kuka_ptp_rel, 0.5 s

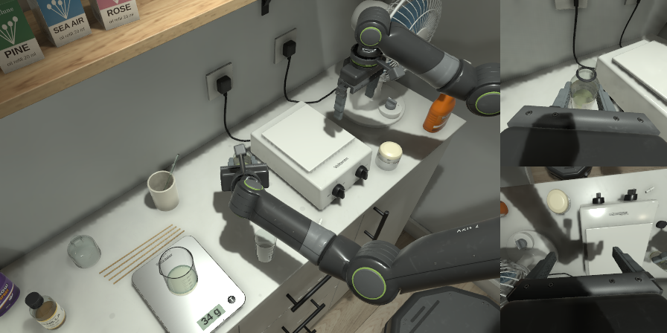R joints 67 -21 52 -1 -115 32, 604 84 191, 0 0 -100, 0 100 0, 110. L joints 32 31 54 83 -52 114, 723 355 73, 72 -52 -46, -59 -81 0, 45. Torso joints 775. Camera 196 775 868, 49 -41 -77, -66 -75 -1

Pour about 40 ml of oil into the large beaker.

R: PTP_REL {A1 0.08, A2 0.06, A3 -0.20, A4 0.10, A5 0.11, A6 0.01}
L: PTP_REL {A1 0.85, A2 -1.49, A3 -5.67, A4 2.72, A5 1.15, A6 -6.12}
L: GRIP(33.6)
